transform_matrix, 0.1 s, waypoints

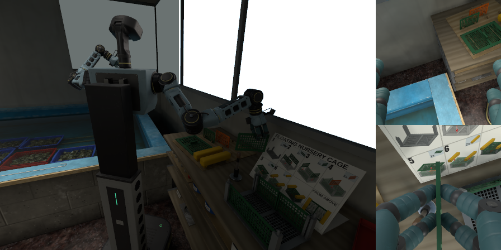R 66 -727 297, 15 -31 -94, -95 -32 -4, 0, tips 18 -7 131, 19 8 131, -19 8 131, -19 -7 131. L 492 274 589, 37 -71 -60, -93 -33 -17, 112, tips 19 66 131, 19 -66 131, -19 -66 131, -19 66 131. Base. Camera -798 -545 641, 92 21 -34, 23 -97 2
right matrix: 0.286 -0.947 0.147 0.066 -0.897 -0.318 -0.307 -0.727 0.337 -0.044 -0.940 0.297; gripper: 0.000; thumb: 0.018 -0.007 0.131; index: 0.019 0.008 0.131; middle: -0.019 0.008 0.131; ring: -0.019 -0.007 0.131
left matrix: 0.079 -0.927 0.367 0.492 -0.622 -0.333 -0.709 0.274 0.779 -0.172 -0.602 0.589; gripper: 0.112; thumb: 0.019 0.066 0.131; index: 0.019 -0.066 0.131; middle: -0.019 -0.066 0.131; ring: -0.019 0.066 0.131
base: 0.000 0.000 0.000

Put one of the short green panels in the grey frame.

right matrix: 0.473 -0.853 0.221 -0.003 -0.808 -0.520 -0.277 -0.704 0.352 -0.048 -0.935 0.246; thumb: 0.019 0.003 0.126; index: 0.019 -0.007 0.123; middle: -0.019 -0.007 0.123; ring: -0.019 0.006 0.124
left matrix: 0.079 -0.927 0.367 0.493 -0.621 -0.334 -0.709 0.275 0.780 -0.172 -0.602 0.589
